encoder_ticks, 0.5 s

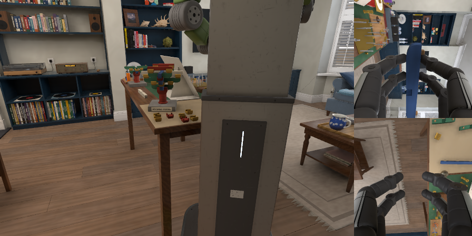R joints 8 34 68 12 116 153 -8, 621 -274 1198, -1 0 -100, -44 90 0, 32, tips 18 -24 147, 18 24 147, -18 24 146, -18 -24 147. L joints -44 -11 54 49 66 85 62, 604 19 1141, 89 46 0, 1 0 100, 18, tips 18 17 146, 18 -17 146, -18 -18 146, -18 17 146. Torso joints 842. Base. Camera -827 106 1158, 93 16 -33, 16 -99 -1
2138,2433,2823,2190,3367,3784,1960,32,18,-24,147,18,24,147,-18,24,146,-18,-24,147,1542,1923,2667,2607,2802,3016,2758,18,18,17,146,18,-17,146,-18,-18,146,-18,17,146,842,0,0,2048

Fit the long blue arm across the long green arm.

2066,2447,2818,2177,3391,3759,1615,32,18,-24,147,18,24,147,-18,24,146,-18,-24,147,1542,1922,2671,2610,2803,3015,2753,4,18,4,141,18,3,137,-18,3,137,-18,-4,137,839,0,0,2048
